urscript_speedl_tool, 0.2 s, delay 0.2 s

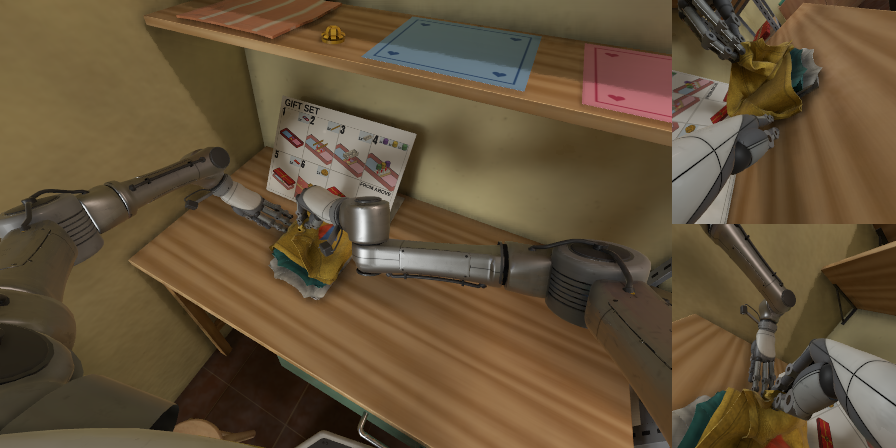R -75 556 497, -28 91 30, -62 -41 67, 0, tips 17 40 135, 27 54 136, 7 57 137, -11 51 132. L -246 688 601, -2 99 16, -98 -5 20, 39, tips 30 -104 102, 28 -154 106, 5 -165 110, -19 -156 105. Base. Head 16 49. Camera 696, 0 75 66, 100 0 0

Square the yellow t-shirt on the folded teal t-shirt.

speedl(in_tool([0.000, 0.000, 0.000, 0.00, 0.00, 0.00]), a=5) # right
rq_move(255) # right
set_thumb([0.000, 0.000, 0.000]) # right
set_index([0.000, 0.000, 0.000]) # right
set_middle([0.000, 0.000, 0.000]) # right
set_ring([0.000, 0.000, 0.000]) # right
speedl(in_tool([0.002, -0.015, -0.019, 0.00, 0.00, 0.00]), a=5) # left
rq_move(161) # left
set_thumb([0.000, 0.000, 0.000]) # left
set_index([0.005, -0.002, -0.001]) # left
set_middle([0.000, 0.000, 0.000]) # left
set_ring([0.000, 0.000, 0.000]) # left
set_base([0.000, 0.000, 0.00])
set_head([0.00, 0.00])
